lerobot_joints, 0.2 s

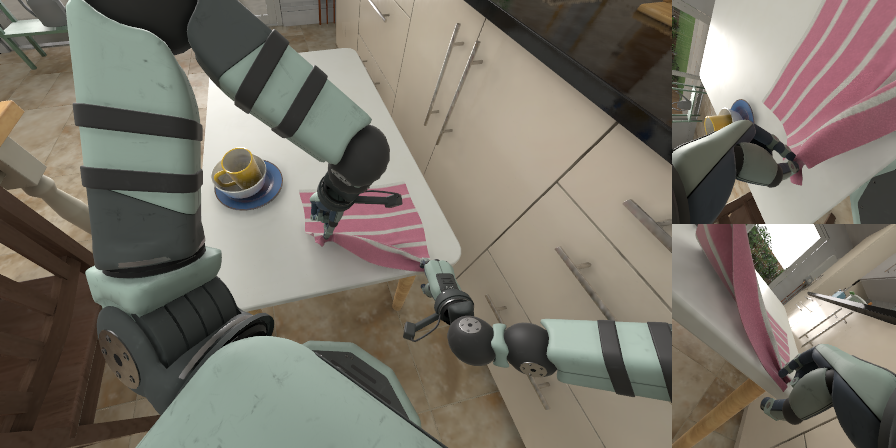R joints 103 24 38 134 -15 64 -72, 409 -6 561, 31 20 -93, 78 50 37, 21, tips 12 16 104, 13 63 105, 5 37 62, -9 34 55. L joints 145 21 43 133 65 -26 44, 337 206 664, -43 -10 -90, -58 -73 36, 0, tips 12 -34 104, 16 -44 105, 5 -38 53, -8 -36 47. Torso joints 408. Camera 112 38 1128, 46 29 -84, 54 -84 0
{"right_j1.pos": 102.8, "right_j2.pos": 23.5, "right_j3.pos": 37.6, "right_j4.pos": 133.7, "right_j5.pos": -15.1, "right_j6.pos": 64.1, "right_j7.pos": -72.2, "right_grip.pos": 26, "right_thumb_x.pos": 12.5, "right_thumb_y.pos": 16.3, "right_thumb_z.pos": 104.0, "right_index_x.pos": 12.6, "right_index_y.pos": 62.5, "right_index_z.pos": 105.5, "right_middle_x.pos": 5.0, "right_middle_y.pos": 36.6, "right_middle_z.pos": 61.9, "right_ring_x.pos": -8.8, "right_ring_y.pos": 33.5, "right_ring_z.pos": 55.4, "left_j1.pos": 145.1, "left_j2.pos": 21.2, "left_j3.pos": 43.2, "left_j4.pos": 133.1, "left_j5.pos": 65.2, "left_j6.pos": -26.2, "left_j7.pos": 44.4, "left_grip.pos": 0, "left_thumb_x.pos": 11.8, "left_thumb_y.pos": -33.6, "left_thumb_z.pos": 103.7, "left_index_x.pos": 15.9, "left_index_y.pos": -44.3, "left_index_z.pos": 105.1, "left_middle_x.pos": 5.3, "left_middle_y.pos": -37.8, "left_middle_z.pos": 52.9, "left_ring_x.pos": -8.2, "left_ring_y.pos": -36.4, "left_ring_z.pos": 46.9, "t1.pos": 408.1}

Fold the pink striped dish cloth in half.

{"right_j1.pos": 102.8, "right_j2.pos": 23.1, "right_j3.pos": 39.5, "right_j4.pos": 132.3, "right_j5.pos": -10.5, "right_j6.pos": 63.1, "right_j7.pos": -68.3, "right_grip.pos": 26, "right_thumb_x.pos": 12.6, "right_thumb_y.pos": 16.0, "right_thumb_z.pos": 104.0, "right_index_x.pos": 12.5, "right_index_y.pos": 62.4, "right_index_z.pos": 106.0, "right_middle_x.pos": 4.9, "right_middle_y.pos": 37.0, "right_middle_z.pos": 62.8, "right_ring_x.pos": -8.8, "right_ring_y.pos": 33.5, "right_ring_z.pos": 55.5, "left_j1.pos": 145.1, "left_j2.pos": 21.2, "left_j3.pos": 43.1, "left_j4.pos": 133.1, "left_j5.pos": 65.2, "left_j6.pos": -26.2, "left_j7.pos": 44.4, "left_grip.pos": 0, "left_thumb_x.pos": 14.6, "left_thumb_y.pos": -46.1, "left_thumb_z.pos": 98.6, "left_index_x.pos": 16.0, "left_index_y.pos": -30.7, "left_index_z.pos": 98.9, "left_middle_x.pos": 5.3, "left_middle_y.pos": -37.8, "left_middle_z.pos": 52.8, "left_ring_x.pos": -8.1, "left_ring_y.pos": -35.6, "left_ring_z.pos": 47.5, "t1.pos": 408.0}
